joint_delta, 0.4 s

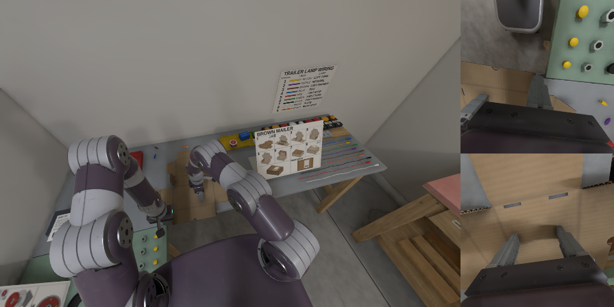R joints -24 67 10 74 0 28 -60, 485 6 15, 0 0 -100, -99 11 0, 76. L joints -3 38 22 122 0 -2 -4, 339 176 79, 1 0 -100, 11 99 0, 0. Torso joints 836. Base. Camera 13 -22 849, 63 -19 -76, -29 -96 0

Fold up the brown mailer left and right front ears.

R500509501495499494501499 L498569523447496462514500 B500500500
